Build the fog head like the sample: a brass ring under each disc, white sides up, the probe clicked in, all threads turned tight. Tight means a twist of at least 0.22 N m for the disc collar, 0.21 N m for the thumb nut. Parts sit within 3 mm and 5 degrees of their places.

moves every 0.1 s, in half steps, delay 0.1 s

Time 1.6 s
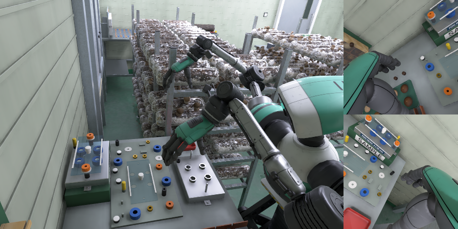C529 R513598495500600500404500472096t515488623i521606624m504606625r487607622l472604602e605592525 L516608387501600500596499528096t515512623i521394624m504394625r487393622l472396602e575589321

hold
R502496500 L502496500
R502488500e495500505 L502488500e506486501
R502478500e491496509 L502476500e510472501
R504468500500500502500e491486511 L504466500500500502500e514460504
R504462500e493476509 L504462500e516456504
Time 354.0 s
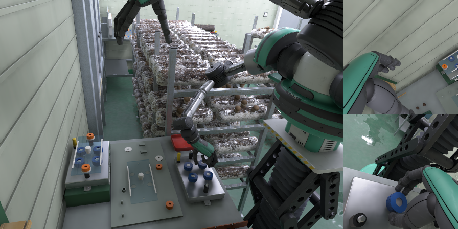C529 R544666446500600500599500487035t515521625i524571625m506571625r490540566l479539559e559587510 L485529396501600500597499522096t515512623i521394624m504394625r487393622l472396602e567510345

R502500500500502500500t500500499i500496500m501495500
R500500500500502500500i500496500m500495500
R500500500500504500500t500506499i500499500m500499500
R500500500500528500500t501513498i500498499m500498498r500500498l500500499
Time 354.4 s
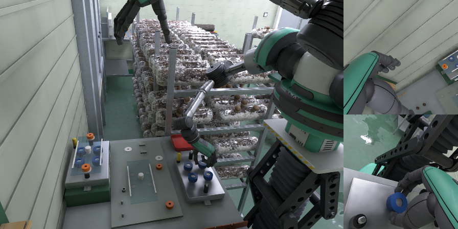C529 R544666446500600500599500485033t515520624i524568626m506568626r490540566l479539559e559587511 L486529396501600500597499522096t515512623i521394624m504394625r487393622l472396602e567510345

R500500500500570500500t502518497i499496499m500495498r500500497l501500497
R500500498500602500500i499494499m499494498
R502500498498614500500m499493498r500500497
R502500498498616500500r500500497l500500498
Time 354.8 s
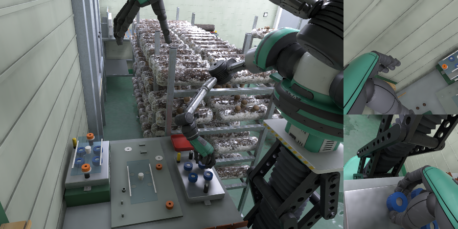C529 R544666446500600501578501438031t515523624i524569625m506569625r490540563l479539557e568583521 L485529396501600500597499522096t515512623i521394624m504394625r487393622l472396602e567510345

R502500500500616500500l500500498
R500500500500606500500r500500497l500500498
R500500500498588500500i499494498l500501498
R500500500498574500500r500501497l500501498
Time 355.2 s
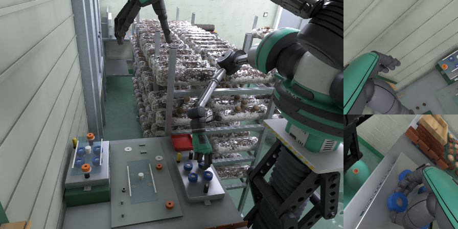C529 R544666446500600501505501400031t514523624i523569625m506569625r490540559l479540554e577573530 L486529396501600500597499522096t515512623i521394624m504394625r487393622l472396602e567510345

R502500500500568500500
R502500498500566500500t502512498m500494498l500501498e535502512
R502498498498566500500t502513497m500493498r499501499e549520508
R500498498498566500500t503515497
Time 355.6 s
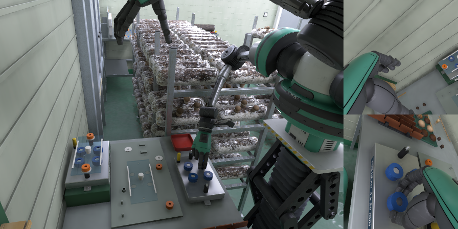C529 R544666446500600501459501409031t514523624i523569625m506570625r490541557l478541552e584573533 L485529396501600500597499522096t515512623i521394624m504394625r487393622l472396602e567510345

R500500498500576498500r500501499l500501499e571550497
R500500498500594500500r500501499
R498498500500612500500
R498498502500618500500
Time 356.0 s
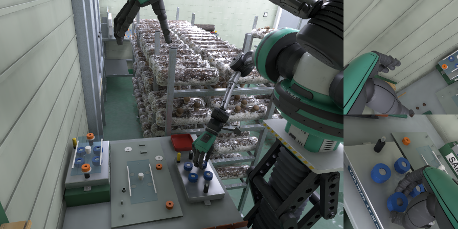C529 R544666446501600500418500442031t514523624i523569625m506569625r490542556l478542551e602587529 L485529397501600500597499522096t515512623i521394624m504394625r487393622l472396602e567510345

R498498504502620500500
R498498502502618500500e602606366
R498498502502618498500
R498498502502618498500
